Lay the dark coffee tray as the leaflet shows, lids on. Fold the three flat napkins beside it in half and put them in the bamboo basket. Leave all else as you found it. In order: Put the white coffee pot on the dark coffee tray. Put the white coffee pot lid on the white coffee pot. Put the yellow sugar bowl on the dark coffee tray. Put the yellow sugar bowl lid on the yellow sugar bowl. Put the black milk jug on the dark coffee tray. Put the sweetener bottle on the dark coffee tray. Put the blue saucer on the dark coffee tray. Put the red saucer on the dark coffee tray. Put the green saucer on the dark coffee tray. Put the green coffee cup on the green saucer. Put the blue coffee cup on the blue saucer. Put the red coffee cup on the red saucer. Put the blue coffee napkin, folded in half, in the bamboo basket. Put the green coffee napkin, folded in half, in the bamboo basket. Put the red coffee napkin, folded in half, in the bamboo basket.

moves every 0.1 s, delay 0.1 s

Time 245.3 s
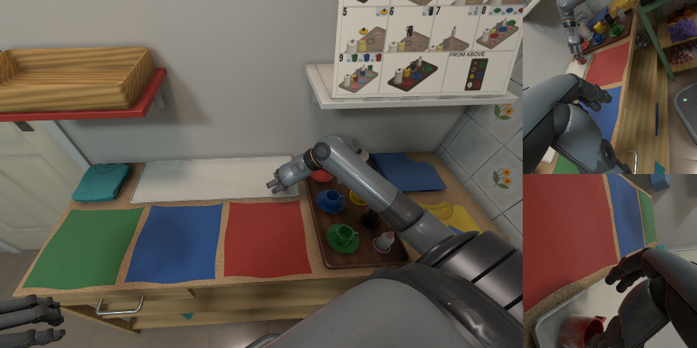C548 R519643372481585549413509451074t517502624i528592625m506592625r487540566e592604286 L408606255500600500421500439096t517513622i529394623m506393625r482393621e404591166 E472548

R504502506503482502500
R503502507503482502500
R503504508502483502500
R503506510501484501500
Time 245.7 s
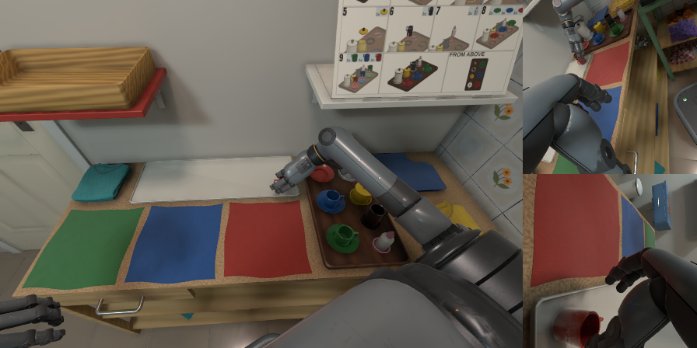C548 R521644374465582545429509430074t517502624i528592625m506592625r487540566e591602292 L408606255500600500421500439096t517513622i529394623m506393625r482393621e404591166 E472548

R502508511501486500500
R501509511501488500500
R501507510500491500500
R500505507500494500500
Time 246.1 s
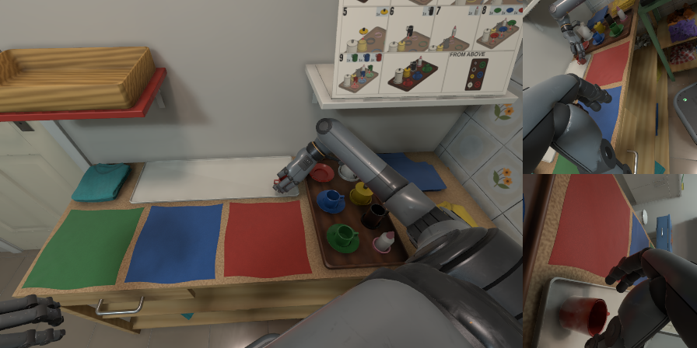C548 R521648379456581538445509417074t517502624i528592625m506592625r487540566e586600300 L408606255500600500421500439096t517513622i529394623m506393625r482393621e404591166 E472548

R500503503
hold
hold
hold
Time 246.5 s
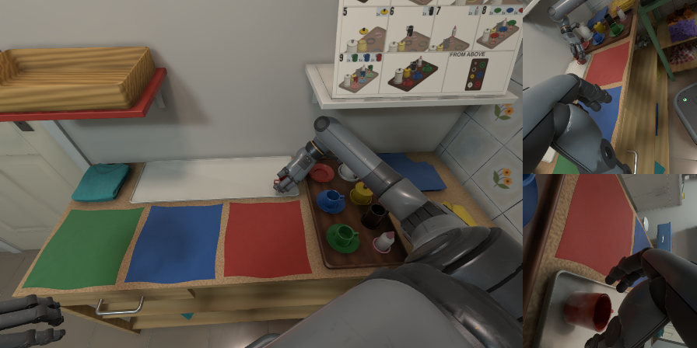C548 R521649380455581537448509415074t517502624i528592625m506592625r487540566e584600303 L408606255500600500421500439096t517513622i529394623m506393625r482393621e404591166 E472548

hold
R500502501
R501505501
R501506501
R500505502500500499500
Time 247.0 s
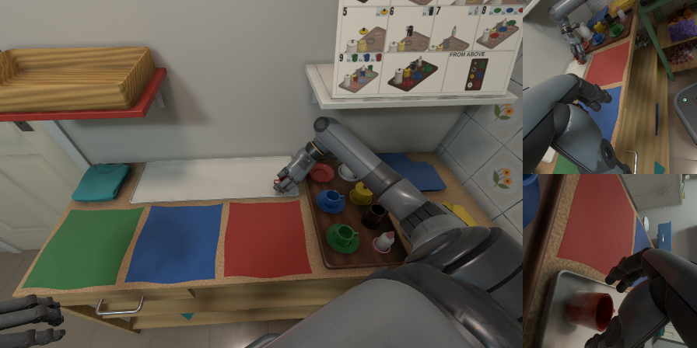C548 R521650380455582537447509415074t517502624i528592625m506592625r487540566e584600303 L408606255500600500421500439096t517513622i529394623m506393625r482393621e404591166 E472548

R500505502
R500504501
R500503500
hold
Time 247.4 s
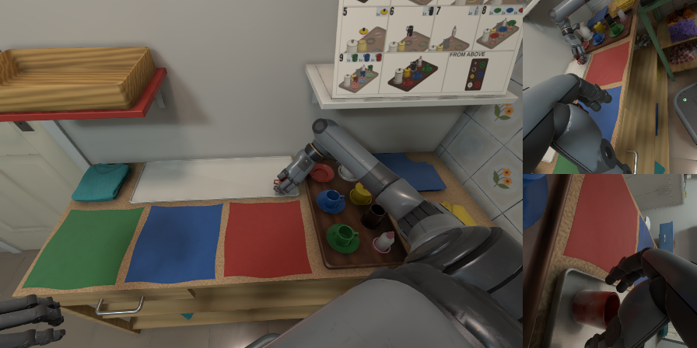C548 R522652381456582537448510415074t517502624i528592625m506592625r487540566e583600304 L408606255500600500421500439096t517513622i529394623m506393625r482393621e404591166 E472548

hold
R500500500500501500500t500502500i500499500m500499500
Rt500508500i499494500m500493500
Rt500512500i499489500m500488500
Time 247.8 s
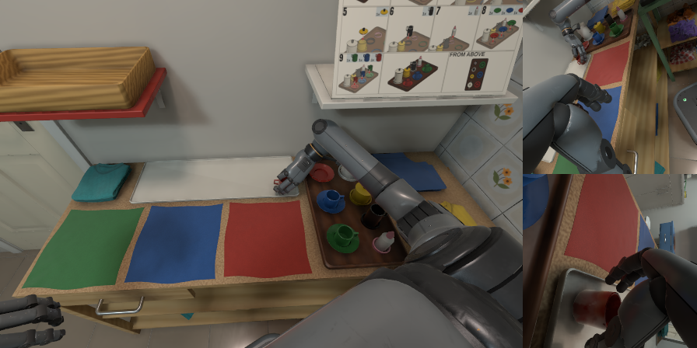C548 R521652381456582537447510416072t517502624i528591625m506592625r487540566e583600303 L408606255500600500421500439096t517513622i529394623m506393625r482393621e404591166 E472548

Rt500512500i499489500m500488500
Rt500511500i499489500m500488500
Rt500510500i499488500m500487500
Rt500509500i499488500m500489500
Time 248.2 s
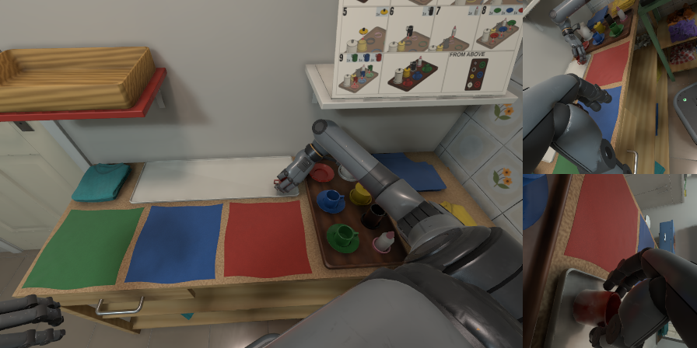C548 R521652381456582537447510416048t517515624i526579625m506578625r487540566e583600303 L408606255500600500421500439096t517513622i529394623m506393625r482393621e404591166 E472548

Rt500497500i500500499m500497500
Rt501504499i500498499m500499499
Rt501511498i500496499m500498498r500500498
Rt501517497i499493499m500495497r500500497
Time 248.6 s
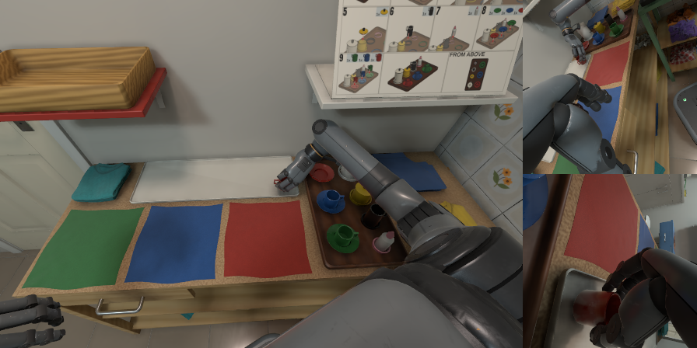C548 R521652381456582537447510416042t517515624i526575625m506572625r487540566e583600303 L408606255500600500421500439096t517513622i529394623m506393625r482393621e404591166 E472548

Rt501514498m500494498
Rt501515498i499491499m500492498r500500497
Rr500500497
hold
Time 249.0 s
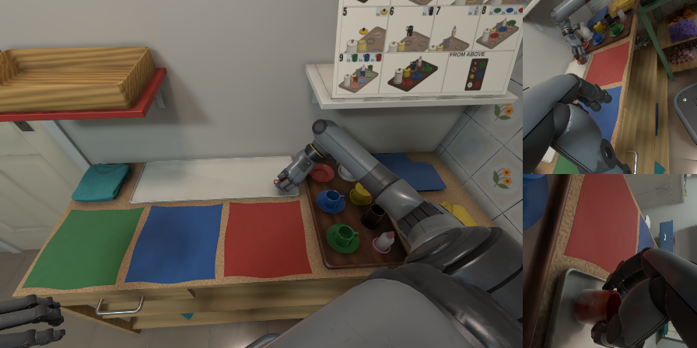C548 R521652381456582537447510416039t516518623i526574625m506572624r487540563e583600303 L408606255500600500421500439096t517513622i529394623m506393625r482393621e404591166 E472548

Rr500500497
R500496499500502500500
R500490498500505500500
R500489497500510500500r500501498
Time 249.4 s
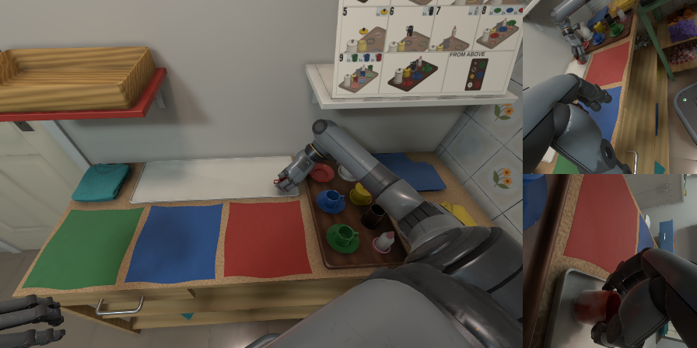C548 R521651381457582538445510417039t516518624i526574625m506572625r487540559e584600302 L408606255500600500421499439096t517513622i529394623m506393625r482393621e404591166 E472548

R500491496500514500500
R499494495500516500500
R498495495500518501500m500493498r500501499
R498497496499519501500
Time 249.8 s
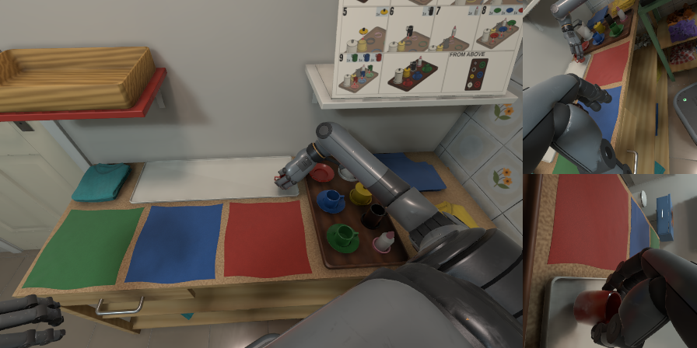C548 R521648380466582546429510430039t516518624i526574625m506572625r487541558e589602295 L408606255500600500421500439096t517513622i529394623m506393625r482393621e404591166 E472548

R499497496499518501500
R499498496500518500500
R499498497500518500500
R499498498500518500500
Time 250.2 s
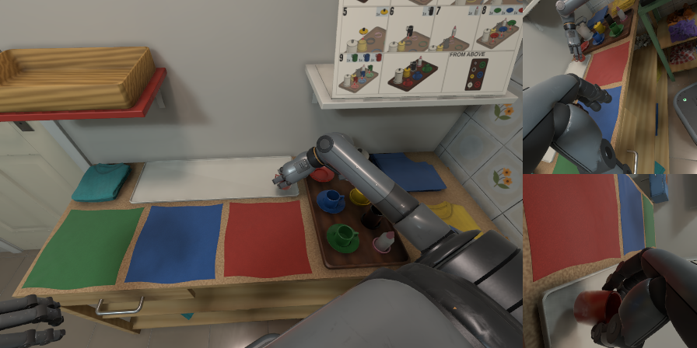C548 R521646378479582553412508453039t516518624i526574625m506572625r487542557e591605287 L408606255500600500421499439096t517513622i529394623m506393625r482393621e404591166 E472548

R500498499500518500500
R501499499500519500500
R501499500500519500500
R501499501500518500500e490512486
